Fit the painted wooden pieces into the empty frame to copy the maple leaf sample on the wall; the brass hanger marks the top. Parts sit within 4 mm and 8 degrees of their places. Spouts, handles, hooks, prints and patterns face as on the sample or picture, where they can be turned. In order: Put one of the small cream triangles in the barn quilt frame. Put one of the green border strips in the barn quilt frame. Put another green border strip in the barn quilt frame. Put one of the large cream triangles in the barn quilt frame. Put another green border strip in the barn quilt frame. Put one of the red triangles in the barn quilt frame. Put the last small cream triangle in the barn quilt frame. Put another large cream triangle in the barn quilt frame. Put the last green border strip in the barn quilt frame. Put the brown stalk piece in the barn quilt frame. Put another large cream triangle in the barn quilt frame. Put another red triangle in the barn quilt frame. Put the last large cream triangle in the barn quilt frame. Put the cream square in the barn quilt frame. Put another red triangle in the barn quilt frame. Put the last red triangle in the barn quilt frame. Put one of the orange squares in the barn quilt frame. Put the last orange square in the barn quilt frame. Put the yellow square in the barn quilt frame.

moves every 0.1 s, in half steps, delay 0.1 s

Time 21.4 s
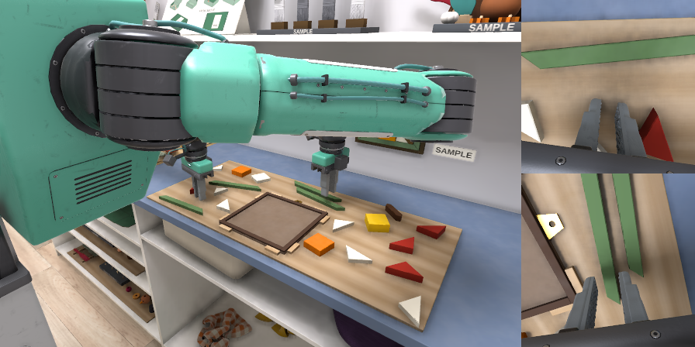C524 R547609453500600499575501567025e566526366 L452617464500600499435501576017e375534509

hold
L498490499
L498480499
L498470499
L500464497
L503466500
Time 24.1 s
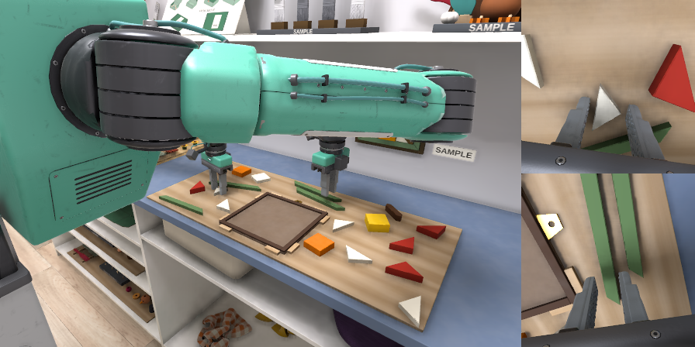C524 R547609453500600499575501567025e566526366 L465617476500600499435501576041e382533508

hold
hold
hold
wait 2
L498490499
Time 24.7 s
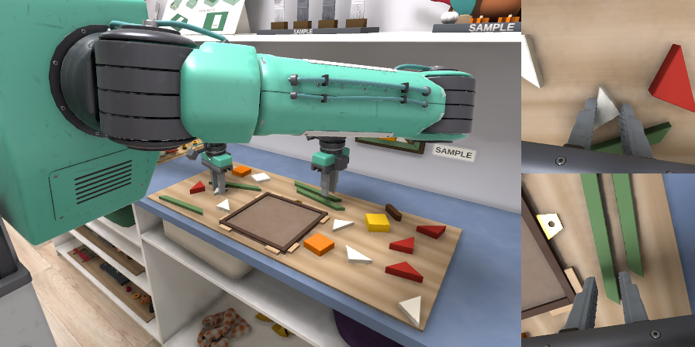C524 R547609453500600499575501567025e566526366 L465617476500600499435501576026e382533508

L498480499
L498466499
L498458499
L498458496500498500500e502474504
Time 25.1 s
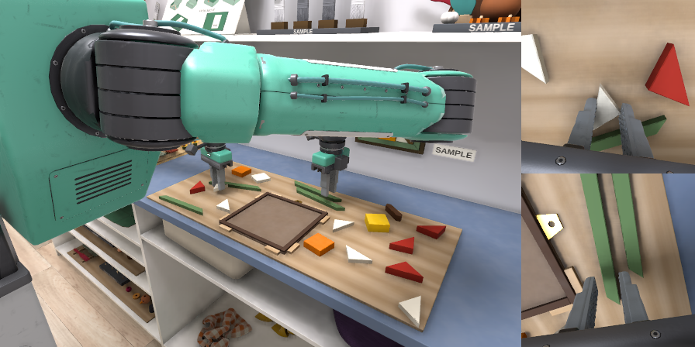C524 R547609453500600499575501567025e566526366 L465613476500600499435501576026e381532509

L502464491500496500500
L514478476500486500500
L526492457500476500500
L537498440500470500500
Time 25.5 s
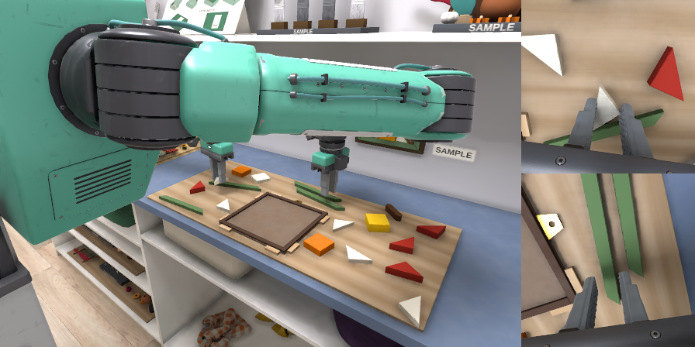C524 R547609453500600499575501567025e566526366 L467607472500600499430501572026e383528509

L545498431500468500500
L548498423500468500500
L550500422501468498500
L550500422501468498500
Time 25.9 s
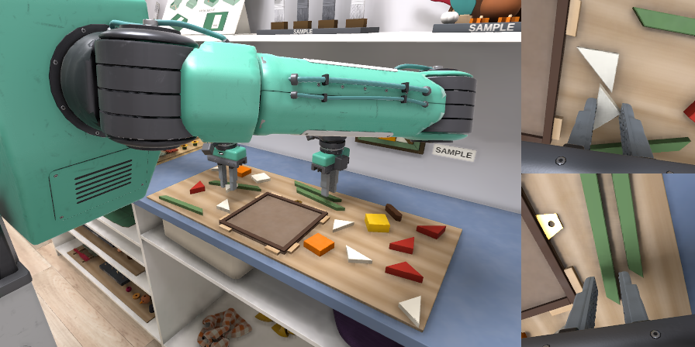C524 R547609453500600499575501567025e566526366 L478607456500600500414500551026e400533505

L548498423500468497500
L548498423498468499500
L548498423500468500500
L550502422500468500500
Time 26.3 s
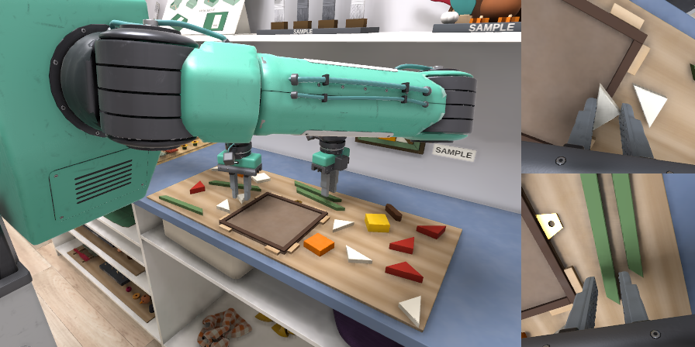C524 R547609453500600499575501567025e566526366 L488607440500600499405500530026e416537497

L548504423501468498500
L548508423500466497500
L546510427500466497500
L541516433500468500500
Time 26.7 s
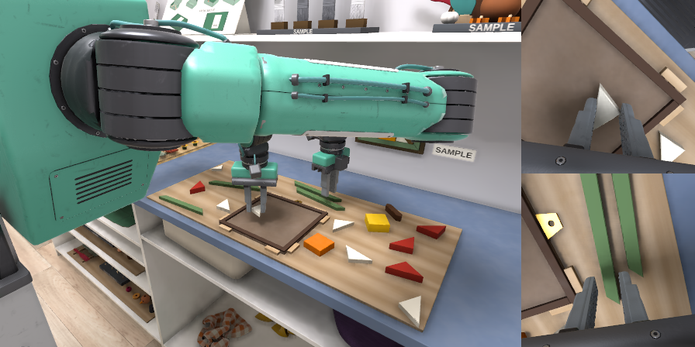C524 R547609453499600499575501567025e566526366 L499609424501600500400501506026e430542487

L536516442500470500500
L524514457500476500500
L514510473500482497500
L506506487500490497500
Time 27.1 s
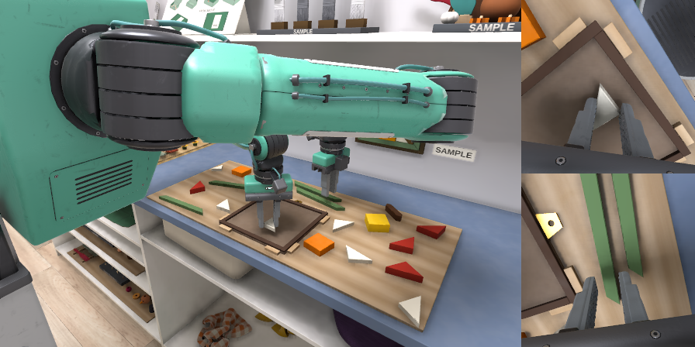C524 R547609453499600499575501567025e566526366 L504612416500600500401500490026e437545480

hold
L497498500500500500500
hold
L497498500
R496502502 L496500499
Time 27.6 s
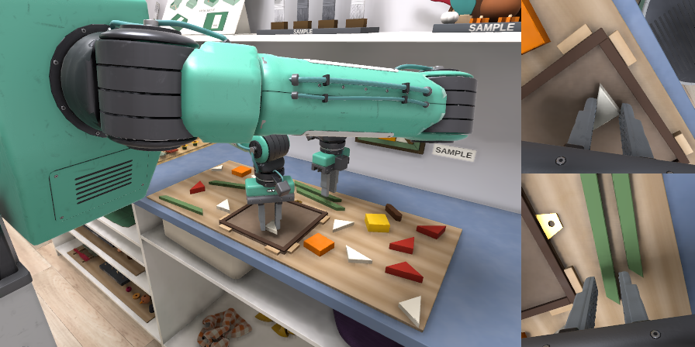C524 R547609453499600499575501567025e566526366 L505612415501600500401501487026e437546478

R492506504 L497504498
R491508505 L497508498
R492508504 L497510500
R496518502 L497512500
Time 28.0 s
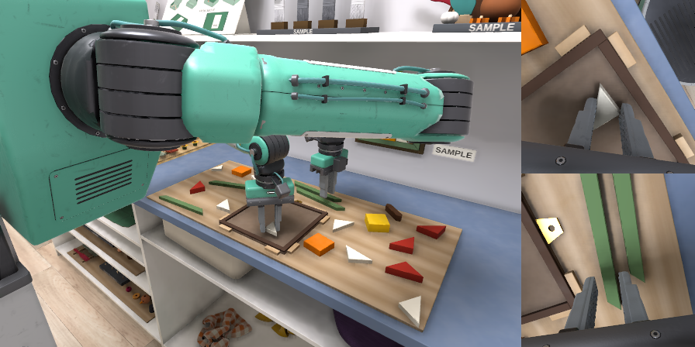C524 R546611454499600499574501567025e565527367 L505614414501600500401501487026e437547478

R497526500 L497510500
R498526499 L498508499
R497520500 L497504500
R497512500
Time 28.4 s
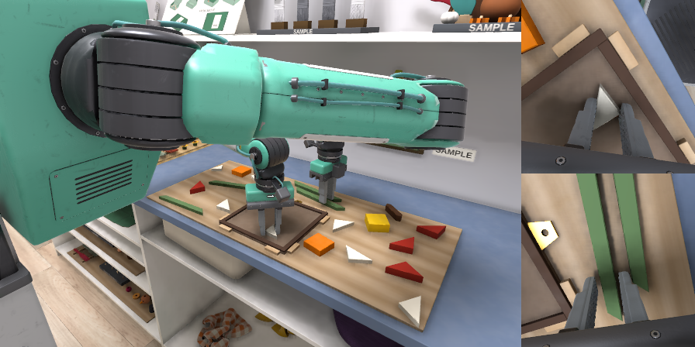C524 R546616454499600499575501567025e564529368 L505616414501600500401501487026e437548478

hold
hold
R498498499500500500484 L497500500500500500510
L497500500500500500506
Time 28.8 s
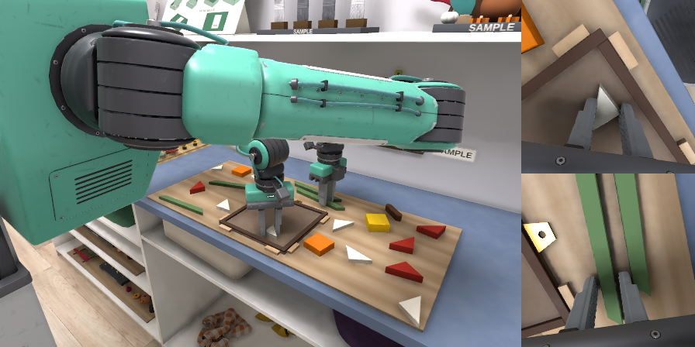C524 R546617454499600499574501567020e564530368 L505616414501600500401501487036e437548478

hold
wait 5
L496498499
hold
hold
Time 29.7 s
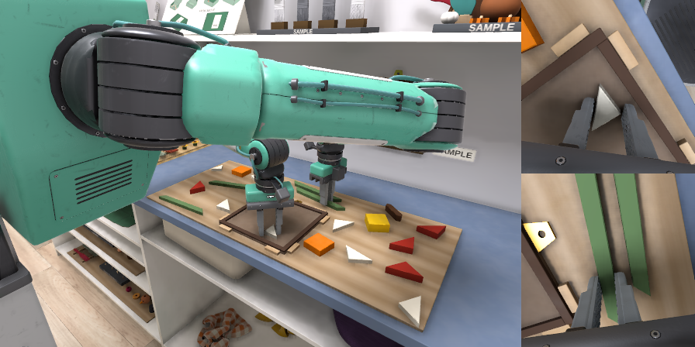C524 R546617454499600499575501567016e564530368 L505616414501600500401501487032e437548478

hold
R497488500 L497490500
R497478500 L499480502
R497464500 L499468502
R496458499 L497460500500498500500
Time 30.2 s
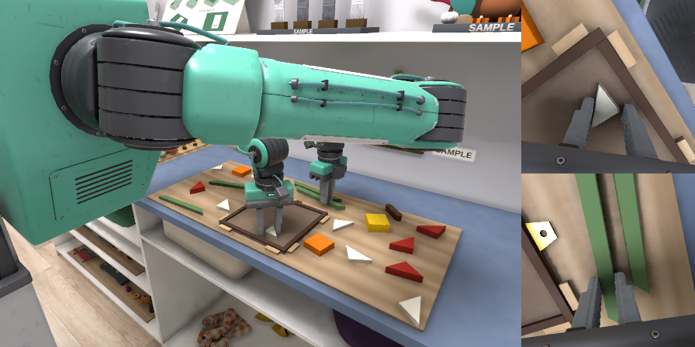C524 R546614454499600499575501567016e565529368 L505614415501600499401501487032e437546479

R496458499 L485460506500494500500
R496464499e503480500 L470468515500486500500
R493476499500492500500 L449480528500478500500
R483490499500480500500 L432492540500474500500
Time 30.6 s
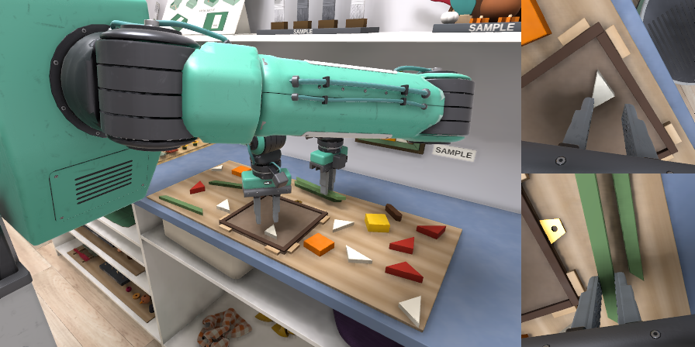C524 R546607454499600499574501567016e565526367 L502607416501600500402501482032e435544481

R473498499500470500500 L419498548500472500500
R466498498500464500500 L412500553500470500500
R458498498500460500500 L409498553500470500500
R456498498500458500500 L409498553500470500500
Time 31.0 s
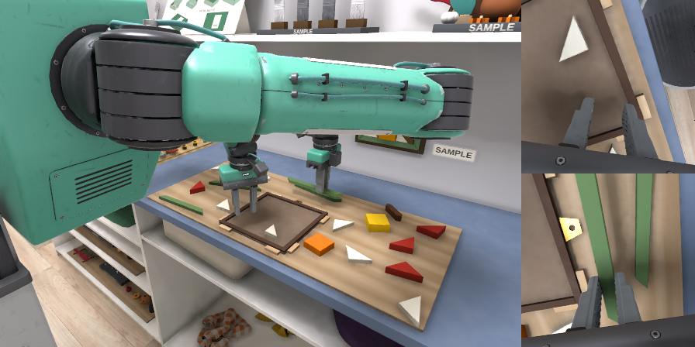C524 R540606454499600499557501582016e565525368 L485606427501600500408501460032e416545495

R456498498500460500500 L410498551502470501500
R454498497500460500500e495496516 L412500553502470501500
R453498498500460500500e493494522 L412502553499472502500
R454498499500460500500 L410504551499472502500
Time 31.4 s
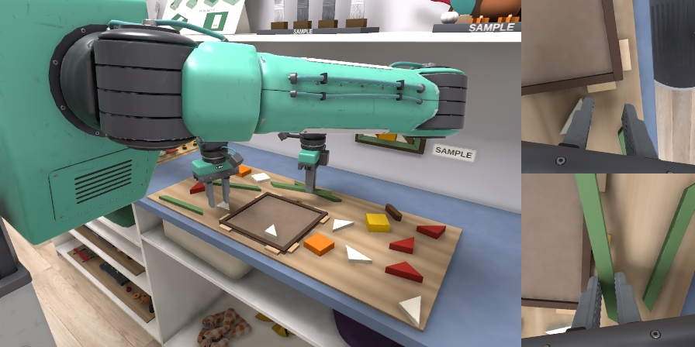C524 R531606453499600499531501595016e564524371 L467606438501600500419501442032e396545503

R454498499500460500500 L410508551500470500500
R454500497500460500500 L414512549502470501500
R457498496500460500500 L424514544502472501500
R457498496500460500500 L433516539500472500500
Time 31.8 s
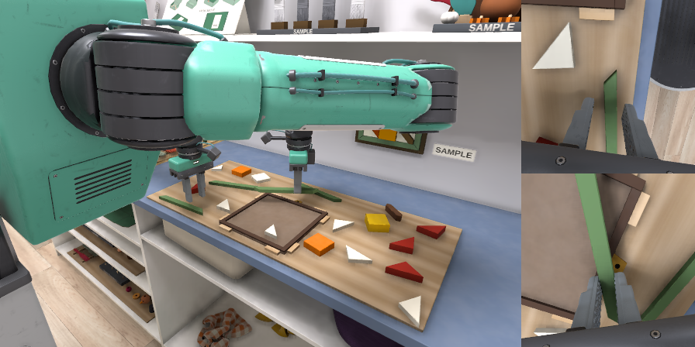C524 R523606453500600499506501600016e563524373 L451608448501600500431500428032e378544506

R457498496500460500500 L452514528500476500500
R454500497500460500500 L468510518500484500500
R457500496500460500500e490498523 L485506506500492500500
R457500496500460500500e488492528 L494502501
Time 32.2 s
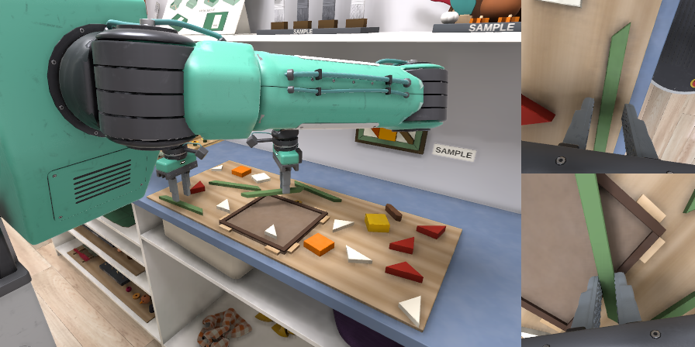C524 R514606453500600499477501597016e561525377 L440611454501600500444500417032e363544506

R456498498500460500500e488498524
R457502499500460500500e487502526
R457506499500460500500
R458510498500460500500
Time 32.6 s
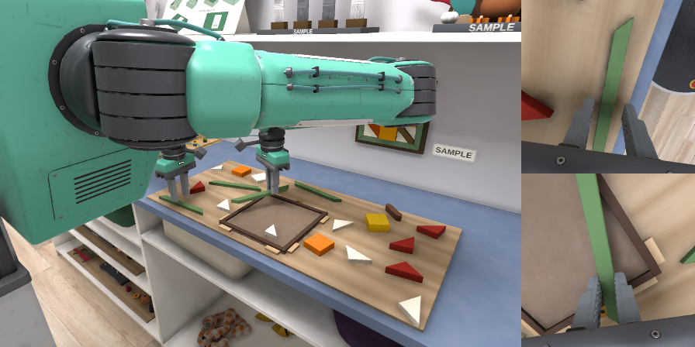C524 R505607453500600499450501587016e559524382 L439611454501600500445500417032e362544506

R461510497500462500500
R467514497500464500500
R475512496500470500500
R484510498500476500500
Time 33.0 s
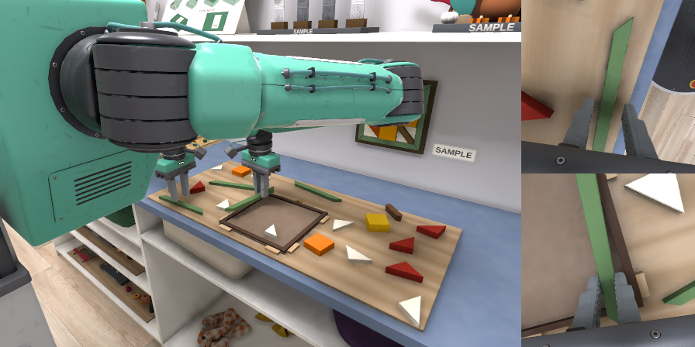C524 R497609453500600499428501570016e556525387 L439611454501600500445500417032e362545506

hold
R497500498502496501500
R500498497
hold
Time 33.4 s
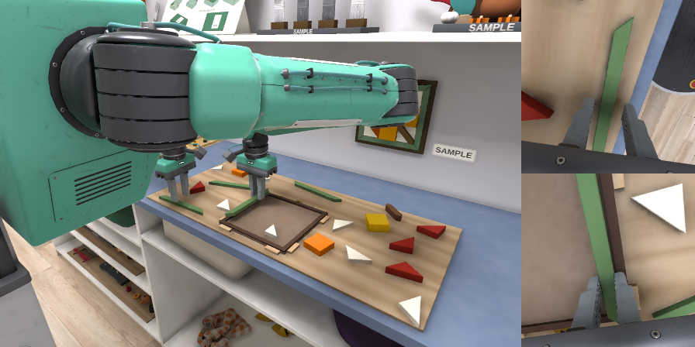C524 R495611453500600499421500561016e556526388 L439611454501600500445500417032e362545506

hold
hold
L501498498
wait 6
R498500499 L500504497
R498504499 L501510496
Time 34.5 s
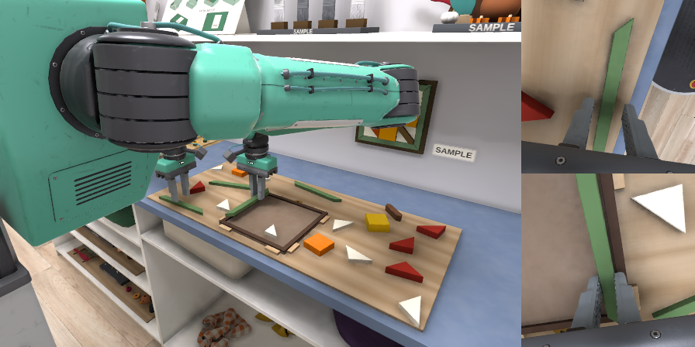C524 R495611452500600500421500561016e556526387 L440611454501600500445500417032e363545506

R498508499 L501516496
R500510497 L501518498
R500510497 L500518500
R498510499 L500514497
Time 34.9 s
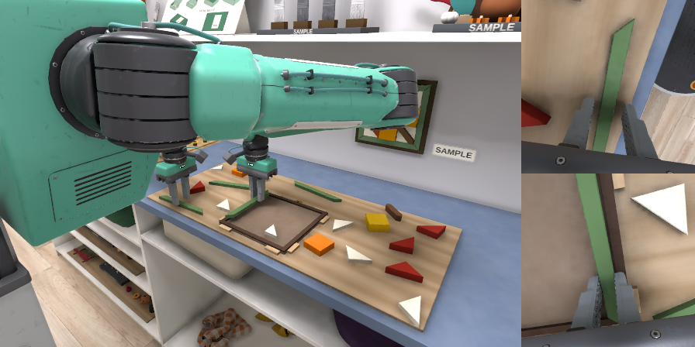C524 R495612452500600500421500561016e555527388 L440614454501600500445500417032e363546505

R497508500 L500506497
R497504500
R498502499
R498500499
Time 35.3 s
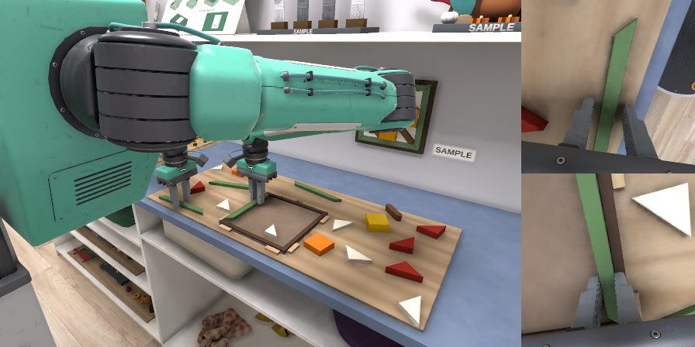C524 R495614453500600500421500561016e555528388 L440616454501600500445500417032e363547505

hold
hold
R498498499500500500510 L500500497502500501476
R498498499500500500506
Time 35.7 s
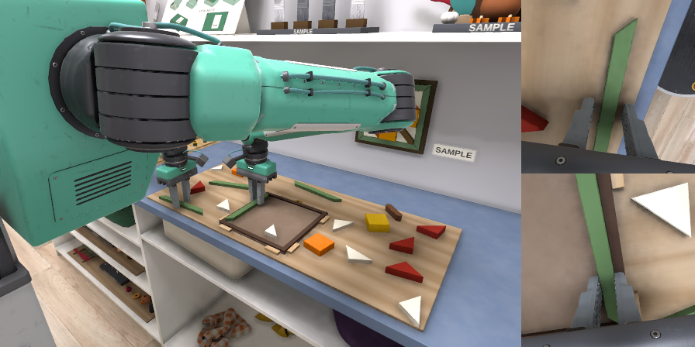C524 R495615453500600500421500561024e555528388 L440616454500600500445500417022e363547505

L500498497500500500500
R501500498 L498498499
R501498498
R500490497
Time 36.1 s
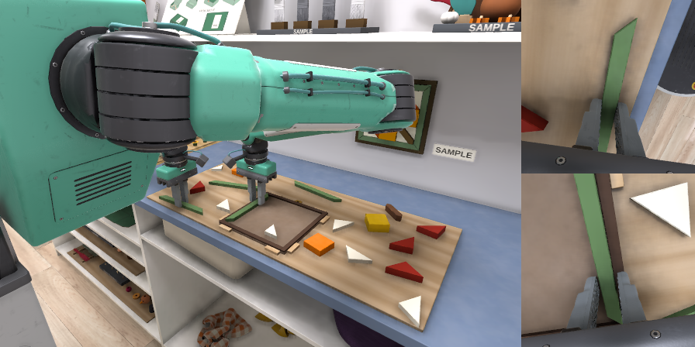C524 R495615453500600500421500561022e555528388 L440616454500600500445500417016e363547505

R500480497
R500470497
R500464497
R505466491500508500500e507474495
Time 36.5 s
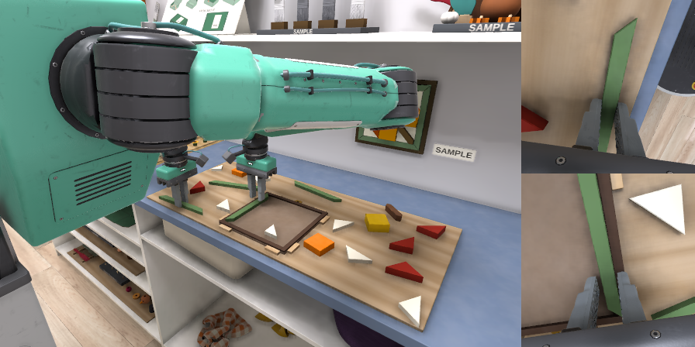C524 R495610453500600500421500561022e555527388 L440616454500600500445500417016e363547505

R514474483500518500528e510484485
R525484472500528500500e517494470
R532494459500534500500e521498461
R539500454500538500500e526498452 L500490497
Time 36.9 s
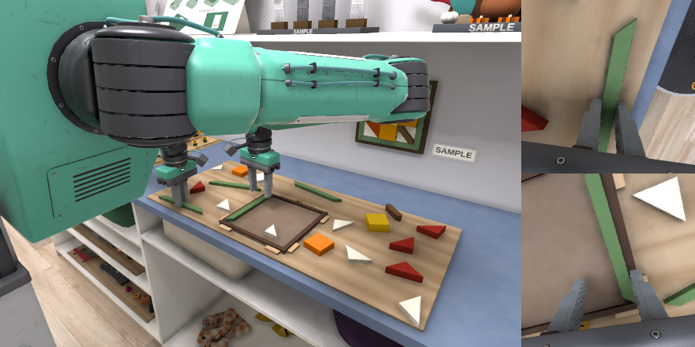C524 R499606449500600499431500572050e558523384 L440616454500600500445500417016e363546505

R543498452500538500500e528500443 L501480498
R543498450500538500500 L500466500
R541500448500538500500 L500458497
R543500450500540500500 L501458496
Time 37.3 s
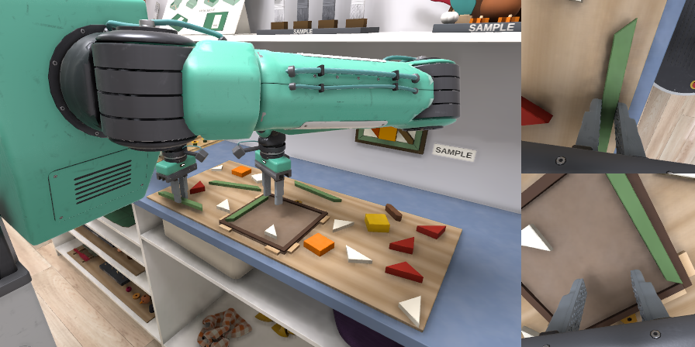C524 R508606438500600500456500590050e565523369 L440611454501600500445500417016e363544506

R543498450500538500500 L506464492
R543498450500538500500 L522478482500502500500
R543500450500538500500 L542490470
R543500450500538500500 L562498457500502500500
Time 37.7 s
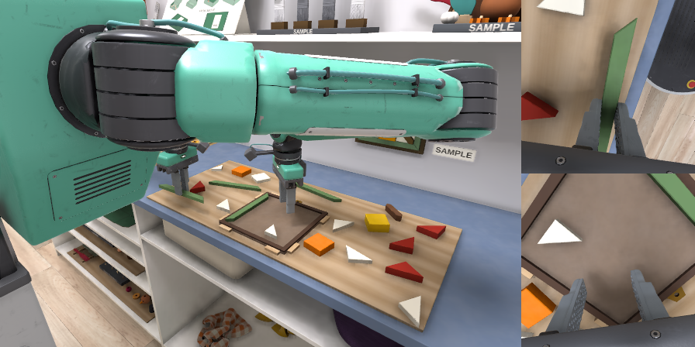C524 R516606429500600500480500598050e568523358 L443606452501600500444500417016e366543506

R543498450500538500500e511492435 L571498449500502500500
R543498450500538500500 L578498444500504500500
R543498450500538500500 L579498443
R543500450500538500500 L578500444501502498500
